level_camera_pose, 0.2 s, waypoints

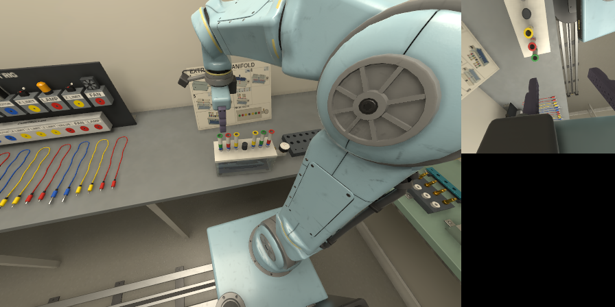R -29 293 392, 0 100 -1, 12 -1 -99, 72. Base. Head -15 52. Camera 608, 0 79 62, 100 0 0
R493573348500600499512499401072 B500500500 E500500

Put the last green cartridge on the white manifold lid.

done
